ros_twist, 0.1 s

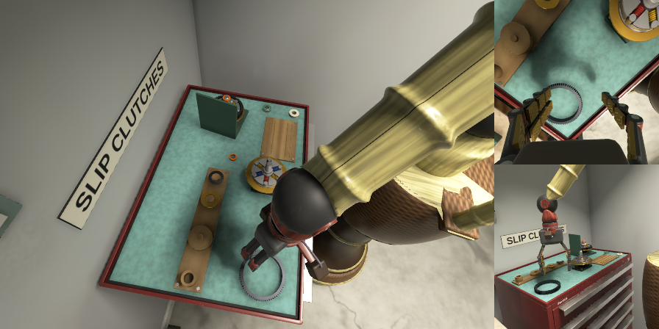R 401 404 67, 0 -2 -100, -57 -82 1, 97. Camera 452 543 609, 11 -51 -85, -94 -33 8

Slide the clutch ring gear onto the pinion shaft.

twist: {linear: {x: -0.017, y: 0.151, z: -0.073}, angular: {x: -0.01, y: -0.02, z: -0.24}}
gripper: {position: 0.118}
